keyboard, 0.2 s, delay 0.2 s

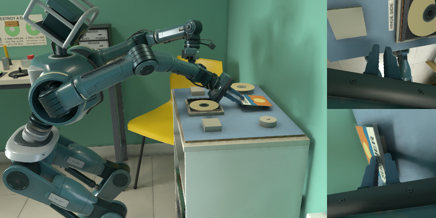R 292 492 1292, 82 57 4, -57 82 -4, 13. L 106 428 1424, -7 98 -21, -24 -22 -94, 10. Base. Camera 537, -1 38 93, 100 4 0

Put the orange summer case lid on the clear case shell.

R> d1 r7 l2 x4
